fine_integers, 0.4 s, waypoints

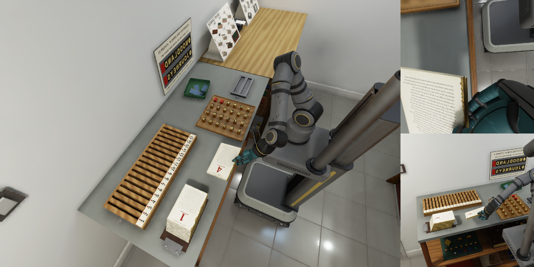R 291 327 130, 75 54 -39, -26 -31 -92, 5, tips 12 31 104, 18 49 104, 4 48 105. Base. Camera 236 743 887, 28 -52 -81, -90 -43 -4
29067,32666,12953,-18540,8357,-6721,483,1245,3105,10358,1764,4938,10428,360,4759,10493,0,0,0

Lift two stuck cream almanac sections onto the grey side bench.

26219,39998,5979,-15175,10832,-10576,0,1343,4705,9663,1693,4239,10217,393,4220,10235,-1,-9,0
